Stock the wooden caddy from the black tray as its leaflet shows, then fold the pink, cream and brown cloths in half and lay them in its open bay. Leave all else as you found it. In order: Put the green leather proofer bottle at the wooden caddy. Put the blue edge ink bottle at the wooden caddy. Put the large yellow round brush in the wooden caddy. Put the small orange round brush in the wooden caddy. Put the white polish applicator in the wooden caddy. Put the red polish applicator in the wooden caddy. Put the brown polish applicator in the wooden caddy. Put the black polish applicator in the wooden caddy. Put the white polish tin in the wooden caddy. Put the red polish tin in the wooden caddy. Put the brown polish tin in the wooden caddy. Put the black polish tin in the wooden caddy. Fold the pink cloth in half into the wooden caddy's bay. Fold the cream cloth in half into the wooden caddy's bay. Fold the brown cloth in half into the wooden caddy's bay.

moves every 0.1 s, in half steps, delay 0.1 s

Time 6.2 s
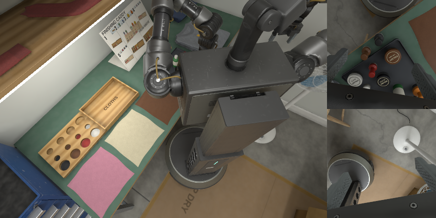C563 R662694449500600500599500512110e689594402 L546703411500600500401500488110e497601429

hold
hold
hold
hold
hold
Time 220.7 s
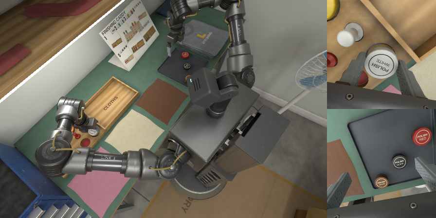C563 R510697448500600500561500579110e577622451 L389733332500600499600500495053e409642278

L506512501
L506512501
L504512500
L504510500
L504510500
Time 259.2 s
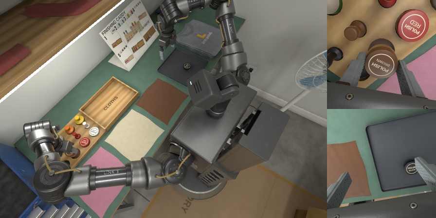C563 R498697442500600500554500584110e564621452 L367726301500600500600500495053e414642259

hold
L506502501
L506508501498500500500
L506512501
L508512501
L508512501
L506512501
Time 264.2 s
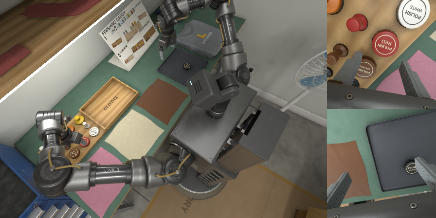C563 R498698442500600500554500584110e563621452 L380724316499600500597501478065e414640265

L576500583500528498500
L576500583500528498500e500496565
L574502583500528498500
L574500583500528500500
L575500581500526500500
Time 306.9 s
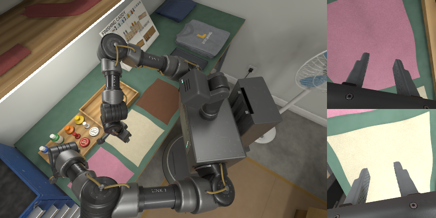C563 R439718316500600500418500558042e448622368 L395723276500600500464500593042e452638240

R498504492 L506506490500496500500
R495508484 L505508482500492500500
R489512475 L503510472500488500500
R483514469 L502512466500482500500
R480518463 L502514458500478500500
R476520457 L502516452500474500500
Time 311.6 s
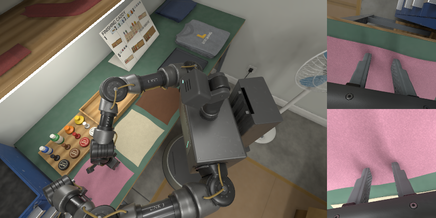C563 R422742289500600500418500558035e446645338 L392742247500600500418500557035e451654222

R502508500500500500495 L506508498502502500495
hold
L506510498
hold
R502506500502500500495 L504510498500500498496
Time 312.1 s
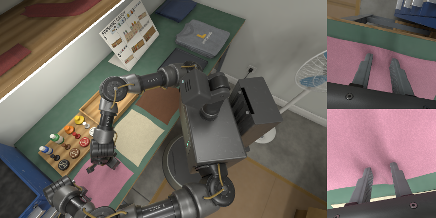C563 R422742289500600499418500558031e445645339 L393742248499600500419499558030e451654221

hold
R502508498
hold
R502508500500500498495 L504510496500500500495
hold
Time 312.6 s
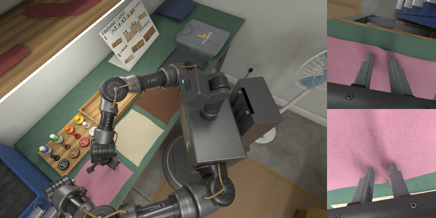C563 R422742289500600500418500558022e445645339 L392742248500600500419500558022e451654222

R500508500 L506510496
R500508500502500500500
R500508500502500500495 L506510496500500500495
hold
hold
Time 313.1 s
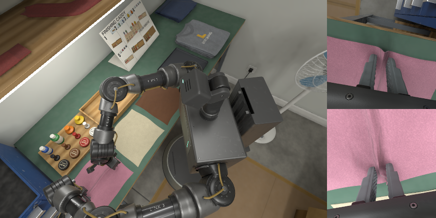C563 R422742289500600500418500558017e445645339 L392742248499600500419499558018e451654221

hold
R500508498500500500495 L504510496500500498495
hold
hold
hold
R502508498502500500494 L506510496500500500494
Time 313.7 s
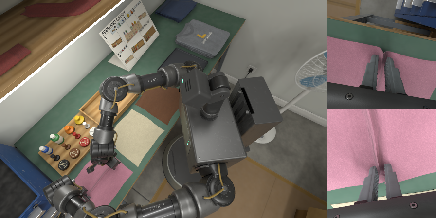C563 R422742289500600500418500558013e445645339 L392742248500600500419500558013e451654222

R502508498500500500494 L506510496500500500494
L506510494500500498495
R502506498
hold
R502508498
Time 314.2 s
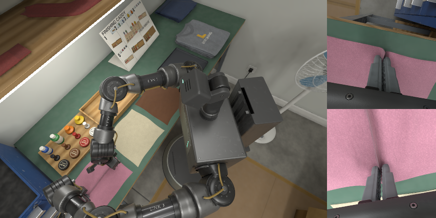C563 R422742289499600499418500558005e445645339 L392742248500600500419500558002e451654222

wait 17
L506512494
hold
L506510494
hold
hold
hold
hold
hold
L506512494
hold
L506510494
hold
hold
hold
hold
hold
L506512494
hold
L506510494
hold
hold
hold
hold
hold
L506512494
hold
L506510494
hold
hold
hold
hold
hold
hold
hold
hold
hold
hold
hold
R502508498502500500497
hold
hold
hold
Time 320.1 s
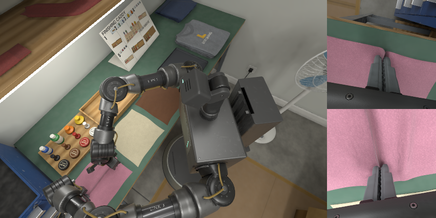C563 R422742289499600500418499558002e445645339 L392742248500600500419499558002e451654222

hold
R502500498500502498500 L506504494
R502492498 L506494494
R502478498 L506480494
R502466500 L506466496
R502454498 L506454496
R502446498 L506446496
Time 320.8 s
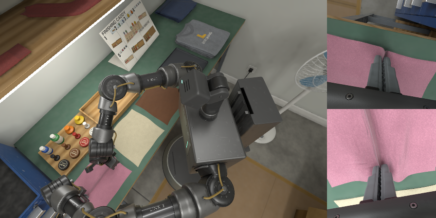C563 R422737289500600500419500558002e446641340 L393737248500600500419500558002e452650221

R502440498502500498500 L506442496
R502436498 L506438496
R502432498 L508436498
R504434500e509454530 L510436498e499458566
R512436505 L516438503e501452562
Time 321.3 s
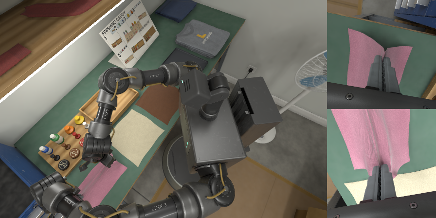C563 R422721289501600500419501558002e451631340 L393721248500600500419500558002e455640223

R522440509500498500500 L528442505498496500500e508452550
R529452521500488500500 L550454508498486500500e517454523
R532464534500476500500 L570466507500476500500e522458499
R536478538500472500500 L584480512500472500500e524462491
R540488538500472500500 L587490514500472498500e520470493
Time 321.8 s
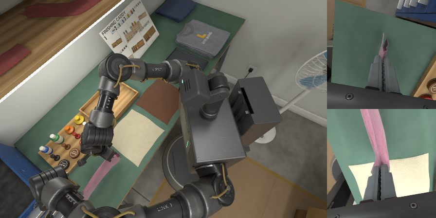C563 R427708295500600499413500549002e454621349 L402709250499600500413500549002e463627217

R542494538502474498500 L587496518500472498500e514480497
R540494538502474498500 L585496518502472498500e510486496
R540494536502474498500 L587498518500474498500e512478507
R542494534500474500500 L589496520500474498500e511474513
R542494534500474500500 L589496522500474498500e507480516
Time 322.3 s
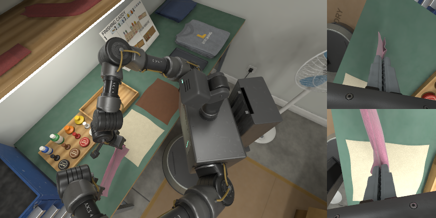C563 R437706304501600500404501528002e454615360 L423707256500600500404500528002e471622208

R540494534500474500500 L587496524500474498500e501486516
R539494532502476500500 L583498522500474498500e497488520
R535494526502478500500 L577498520500476498500e495486524
R531496521500482498500 L567498517500480498500
R525498517500484498500 L555498515500484498500
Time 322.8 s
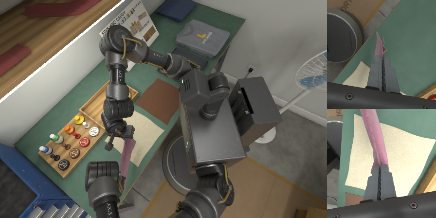C563 R446705312500600500400500508002e456611368 L443705262500600500400500508002e475619204

R519498513500488500500 L541500512500488500500
R514498509502492500500 L532502507500490500500
R510500502502494500500 L520502503
hold
R502502498
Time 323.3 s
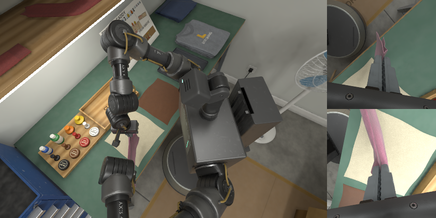C563 R450704315501600500400501500002e457610370 L450704265500600500400500500002e476619204

hold
hold
R502500498
hold
hold
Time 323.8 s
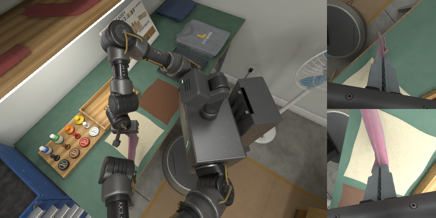C563 R450704315501600500400501500002e457610370 L450704265500600500400500500002e476619204

hold
hold
hold
hold
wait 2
B501500499
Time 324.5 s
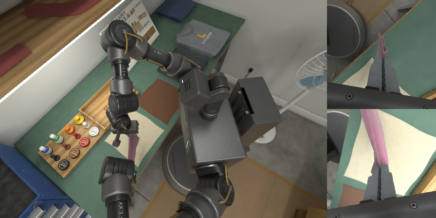C563 R450704315501600500400501500002e457610370 L450705265500600500400500500002e476619204

B502500493
B503500481
B505500467
B507500454
R500502502 L500502500 B509499442
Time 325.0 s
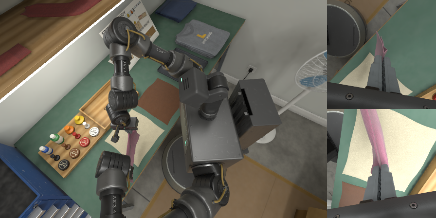C563 R448704323501600500400501508002e460610377 L444704273500600500400500508002e465619211

R500502502500502500500 L500502500 B511499433
B512499426
R502500500 B513499423
B513499421
B513499420
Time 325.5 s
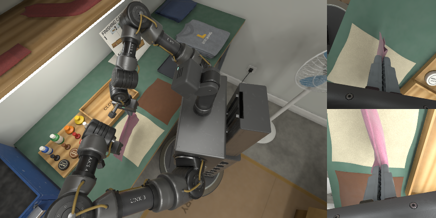C563 R448704350501600500406501534002e473610399 L431705302500600500406500533002e435619237

B512499424
B512499432
B510499440
R510502511498500501500 B508499451
B506499464
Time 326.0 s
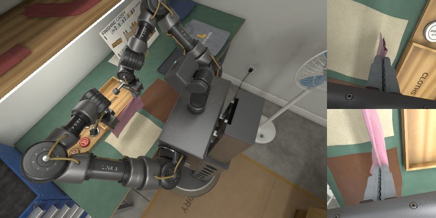C563 R454704375500600498417501555002e492610420 L426704332500600499416500554002e416617271

B504499480
L500502488
R503502501
R504502502 L504500500
hold
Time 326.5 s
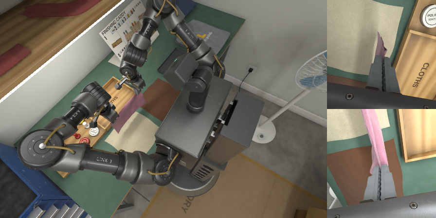C563 R455704377500600499419501558002e495610421 L426704335500600500418500557002e413617275

hold
hold
hold
hold
B500500500
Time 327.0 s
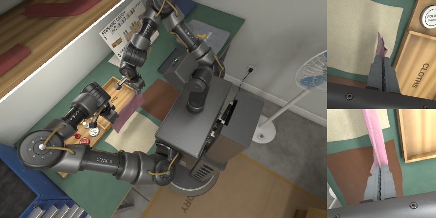C563 R454704376500600499418501558002e494610421 L425705334500600500418500557002e413617274

hold
hold
hold
hold
hold
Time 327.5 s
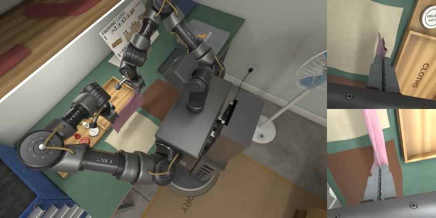C563 R454704376501600499418501558002e494610421 L425705334500600500418500557002e413617274

R498504501501498502500 L498504501
R496508505 L495506503
R491512508 L491508508
R488514510 L488512510
R484516515 L481516515
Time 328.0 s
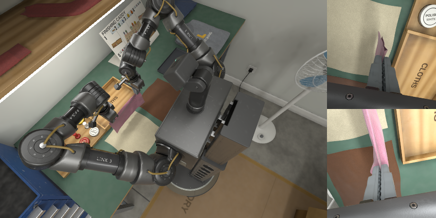C563 R452706378500600500418500557002e493612421 L423706336500600500418500557002e412618276

R480518517 L477518517
R477520520 L474520519
R474522522 L472522520
R474522522500502500500 L471524521
R474522522 L472522523501502502500
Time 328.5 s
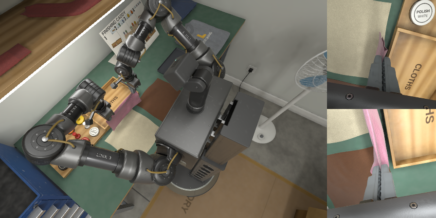C563 R446711383500600499418500557002e490616423 L416711341500600500418500557002e410623281

R472522523 L472522523
R472522523 L472520520
R472522520 L472522520500500500500
R472522520e479520492 L471522521
R472522520 L471522521
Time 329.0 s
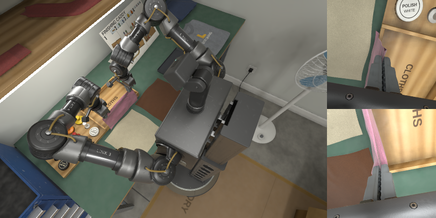C563 R438716388500600499418501558002e486620423 L409716347500600500418500558002e408627286

R471522521 L472522520
R472522520 L472520520e500518533
R474522522 L471522521
R474522522 L471522521
R471522521 L472522520
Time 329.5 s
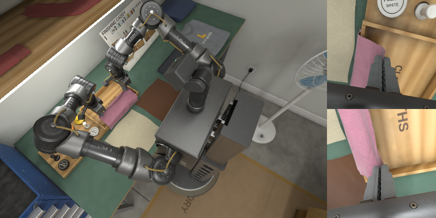C563 R430721394500600499418501558002e483625423 L401721352500600500418500558002e408631292

R471524521 L471522518
R472524520 L472524520
R472522520 L472524520
R474522522 L472522520
R474524522 L474524519
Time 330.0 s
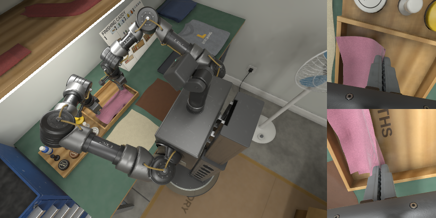C563 R423727399500600499418501558002e479631422 L393727358500600500418501558002e407636298

R474526519 L472524520
R474526519 L474526519
R474526519 L474526519
R475526521e474544488 L476526518
R476528518e474548488 L475528516
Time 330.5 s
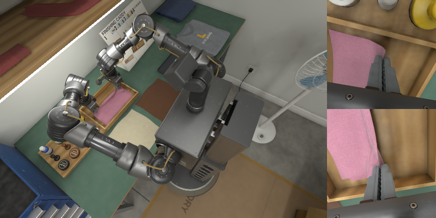C563 R415733404500600499418501558002e474638420 L386733363500600500418500558002e407642306

R477526517 L475526516
R477524517 L477524517
R482518516e476546485 L481516515
R487514513 L486512511
R492510510 L488508508
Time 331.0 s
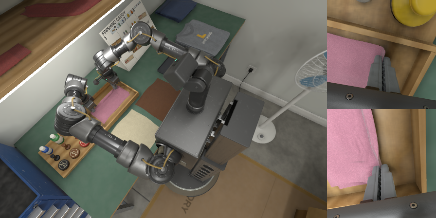C563 R409738409500600499418500558002e471645419 L380738367500600500418500558002e409647312

R494506506 L493506504e506530527
R498504504 L498504501
hold
hold
hold
hold
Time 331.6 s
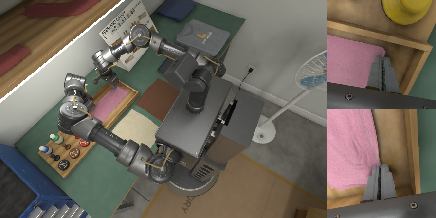C563 R408738410500600499418500558002e470646418 L379738368500600500418500558002e409649314

hold
R507502500
L505502497
R507502500
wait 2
R504502502502502499510 L502504499500500500510
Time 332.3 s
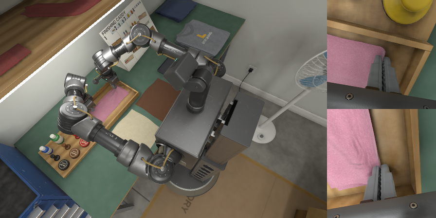C563 R408738410500600499418500558002e470646418 L379738368500600500418500558002e409649314

R502502503502502499518 L500504500500500500518
R499502503 L498502501
R498502504500500500513 L498502501500502500520
R499500503 L498502501
R501500502
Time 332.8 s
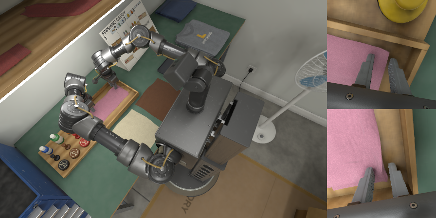C563 R407739411500600500419500558025e469647417 L377739369500600500419500558026e409650315

R502496499 L502498499
R502494499 L502494496
R502486499 L501486497
R503480501 L502478496
R504470500 L503470498
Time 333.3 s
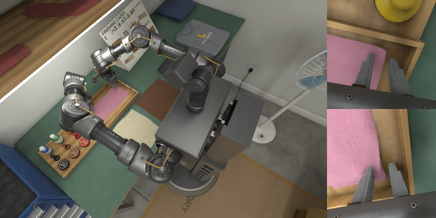C563 R406735411500600500419500558025e470645416 L377735370500600500419500559026e410648316

R506464498 L507464496
R510460496 L508462495
R511460495 L511460491
R513464491 L514464489
R515470490 L516468488
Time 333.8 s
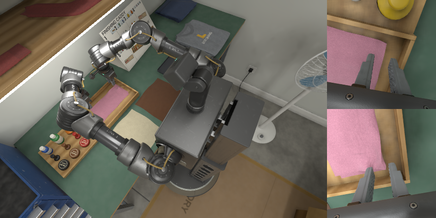C563 R408725410500600500419500558025e472639416 L378725369500600500419500559026e412642314

R513484494
R508494497 L507496496
hold
hold
L504502495
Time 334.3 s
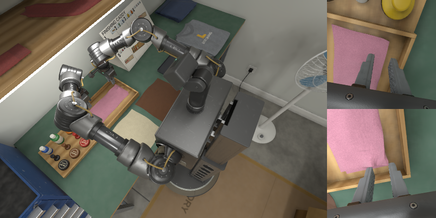C563 R408723410500600500419500558025e473637416 L379724369500600500419500559026e412640313

R510502494 L508502490
R516504485 L514502481500498500500
R523504473501500502503 L524502470500498500503
R530502462 L531500459
R540502448500500500504 L539502446500500500504
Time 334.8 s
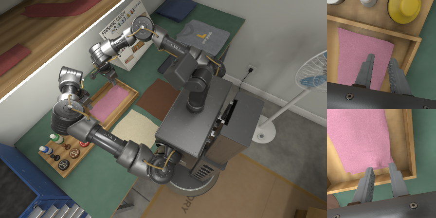C563 R412724405500600501419499558028e474636418 L382724364500600500418500558029e409639306

R549502435 L549502435
R554504428 L555504427e480492432
R558504420 L561504421e482492428
R562504415 L564504414e485494424
R564502414 L564502414
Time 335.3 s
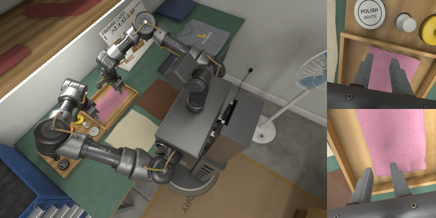C563 R424724388500600500419499558029e476634420 L395724346499600500419499558030e404635286

R564502414500500500503 L564502414499500498503
R562504415 L565504416
R560504419499500498504 L561504418499500498504
R557504423 L559502422
R553504431 L553502431e501502454
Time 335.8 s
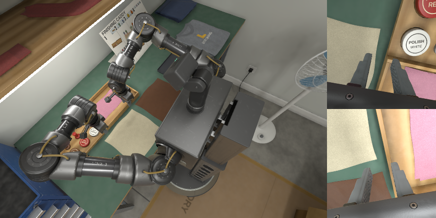C563 R440725366500600500419500558033e474634414 L411725324500600501419499558034e403635267

R546504442 L546502442e502498463
R536502456 L536502456
R526502467500498500503 L528502466500498500503
R517502478 L518502476
R510502489
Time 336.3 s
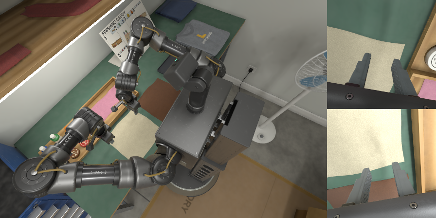C563 R447725357500600501418499558036e471634408 L417725315499600501418499557037e404634258

hold
hold
hold
hold
hold
R502500496
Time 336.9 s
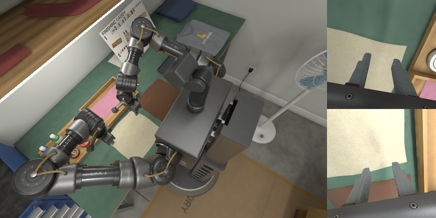C563 R447725357500600501418500558036e471634408 L417725315500600501418499557037e404634258

R501500497 L504500502
hold
hold
hold
B496500500
B483500500
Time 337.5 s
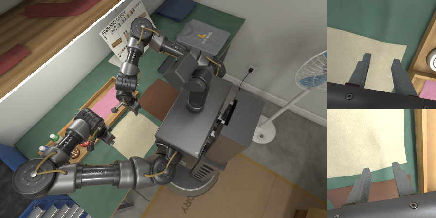C563 R447725356500600500418500558036e472634408 L418725315500600501418499557037e404634258

B469500500
B462500500
B464500500
B475500500
hold
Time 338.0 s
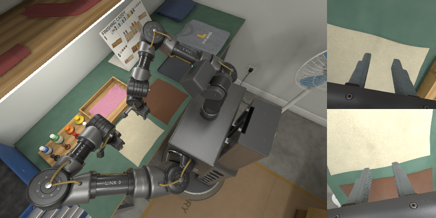C563 R463724347499600501418499558036e487634400 L433724306499600501418499557037e419634250

hold
hold
L497506499499500498500
hold
hold
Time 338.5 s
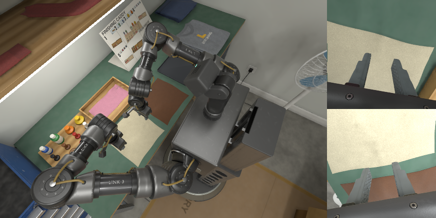C563 R461726350500600499419500558036e486634398 L432725309500600499418501558037e418635249

hold
hold
hold
hold
hold
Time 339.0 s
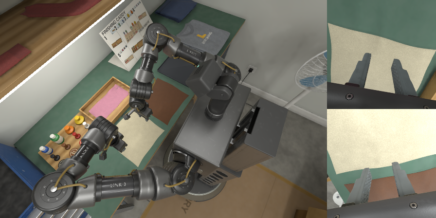C563 R462725348500600501418500558036e486634398 L433725306500600500418500557037e419635248

R502506496 L502506496
R501510490 L501514490
R500518493 L499522491
R499526498 L498526497
R499534503 L498532501
